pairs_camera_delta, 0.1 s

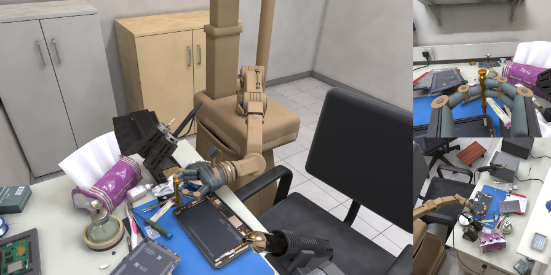R -74 125 704, -89 24 -39, -46 -49 74, 2, tips 0 -7 107, 10 9 110, -10 9 110. Camera 1337, 0 -83 -55

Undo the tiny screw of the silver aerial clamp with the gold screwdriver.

position x=-1 y=+0 z=+0 rotation rx=+0.0 ry=-4.9 rz=-3.3 grip=-2 thumb thumb_x=+0 thumb_y=+15 thumb_z=-17 index index_x=+0 index_y=-12 index_z=-6 middle middle_x=+0 middle_y=-12 middle_z=-6
